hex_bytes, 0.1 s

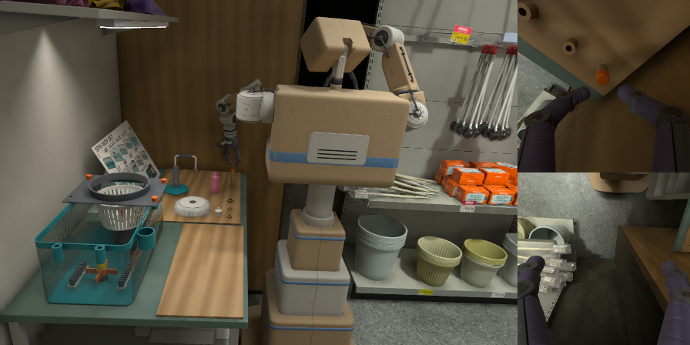R 374 237 1634, 0 100 0, -100 0 -5, 126, tips 0 -74 146, 0 74 147. L -81 638 1730, 12 99 13, -74 0 67, 30, tips 0 24 146, 0 -23 147. Base. Camera 711, 3 37 93, 100 -7 0

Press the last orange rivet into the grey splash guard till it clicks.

800800800800800800000800800800800800800809807854800800800C36800800800800800800800800800
